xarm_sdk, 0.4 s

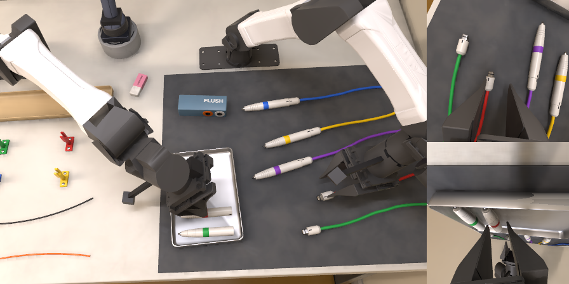R 454 199 28, 15 67 -73, -97 -6 -25, 30. L 424 455 38, 5 -41 -91, -97 -24 6, 38. Camera 672 244 758, -44 -2 -90, 3 100 -4
right.set_servo_cartesian([453.5, 199.2, 28.0, -160.7, 39.5, -74.2])
right.set_gripper_position(335)
left.set_servo_cartesian([423.8, 454.8, 38.3, 176.3, -23.8, -74.5])
left.set_gripper_position(427)

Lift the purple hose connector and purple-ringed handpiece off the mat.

right.set_servo_cartesian([431.6, 181.8, 106.2, -158.9, 40.6, -73.4])
left.set_servo_cartesian([379.3, 435.2, 57.9, 177.4, -23.7, -74.1])
